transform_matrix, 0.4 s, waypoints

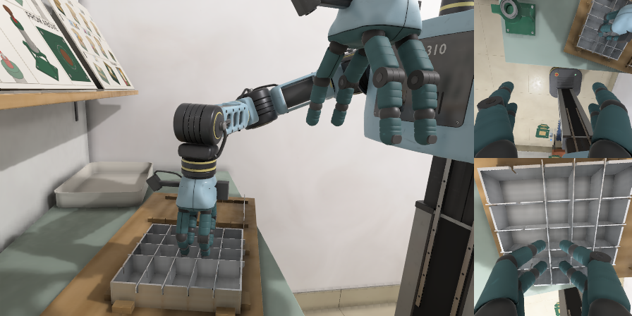R 502 -42 78, 0 -1 -100, -33 -95 1, 19, tips 19 -18 131, 19 17 131, -19 17 131, -19 -17 131. L 359 170 329, 0 0 -100, 0 -100 0, 112, tips 19 66 131, 19 -66 131, -19 -66 131, -19 66 131. Base. Camera 567 438 354, -26 -94 -22, -97 25 5
right matrix: 0.946 -0.325 -0.004 0.502 -0.325 -0.945 -0.012 -0.042 0.001 0.013 -1.000 0.078; gripper: 0.019; thumb: 0.019 -0.018 0.131; index: 0.019 0.017 0.131; middle: -0.019 0.017 0.131; ring: -0.019 -0.017 0.131
left matrix: 1.000 0.000 -0.002 0.359 0.000 -1.000 0.000 0.170 -0.002 0.000 -1.000 0.329; gripper: 0.112; thumb: 0.019 0.066 0.131; index: 0.019 -0.066 0.131; middle: -0.019 -0.066 0.131; ring: -0.019 0.066 0.131
base: 0.000 0.000 0.000

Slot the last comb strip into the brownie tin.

right matrix: 0.725 -0.689 -0.005 0.457 -0.689 -0.725 -0.010 -0.110 0.003 0.010 -1.000 0.085; gripper: 0.020; index: 0.019 0.018 0.131; middle: -0.019 0.018 0.131; ring: -0.019 -0.018 0.131
left matrix: 1.000 0.000 -0.002 0.359 0.000 -1.000 0.001 0.170 -0.002 -0.001 -1.000 0.329
